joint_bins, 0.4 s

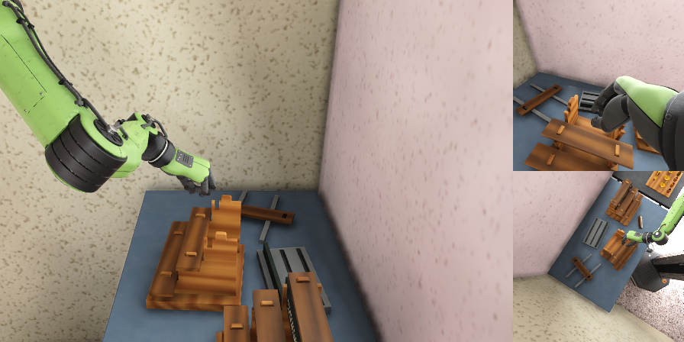R joints -34 57 126 -68 117, 360 -402 269, 37 12 -92, 40 -92 4, 9, tips 15 35 124, 24 59 125, 6 59 125, -10 40 66. Torso joints 900. Base. Camera -466 -939 800, 82 38 -44, 44 -90 4

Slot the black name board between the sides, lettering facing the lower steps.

123 133 129 130 135 25 128 128 128 128 128 128 128 128 128 128 128 128 128 177 124 91
